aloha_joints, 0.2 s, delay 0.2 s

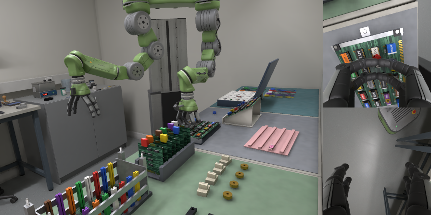R joints 65 -30 72 69 121 146 1, 227 -520 140, 0 0 -100, 57 82 0, 126, tips 18 -74 147, 18 74 147, -18 74 147, -18 -74 147. L joints -39 -26 62 61 140 118 -152, 362 -30 40, 1 0 -100, -87 -48 0, 0, tips 18 7 127, 18 -5 127, -18 -6 131, -18 6 131. Torso joints 825. Base. Camera 1348 -353 425, -95 19 -26, 21 98 -6
[-0.676, -0.457, 1.074, 1.070, 2.443, 2.068, -2.658, 0.00, 0.018, 0.007, 0.127, 0.018, -0.005, 0.127, -0.018, -0.006, 0.131, -0.018, 0.006, 0.131, 1.140, -0.519, 1.258, 1.209, 2.120, 2.545, 0.019, 1.00, 0.018, -0.074, 0.147, 0.018, 0.074, 0.147, -0.018, 0.074, 0.147, -0.018, -0.074, 0.147, 0.825, 0.000, 0.000, 0.000]

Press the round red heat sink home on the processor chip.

[-0.693, -0.460, 1.237, 0.982, 2.266, 2.314, -2.797, 0.21, 0.018, 0.022, 0.131, 0.018, -0.022, 0.130, -0.018, -0.022, 0.130, -0.018, 0.022, 0.130, 1.140, -0.518, 1.259, 1.207, 2.120, 2.546, 0.019, 1.00, 0.018, -0.074, 0.147, 0.018, 0.074, 0.147, -0.018, 0.074, 0.147, -0.018, -0.074, 0.147, 0.825, 0.000, 0.000, 0.000]
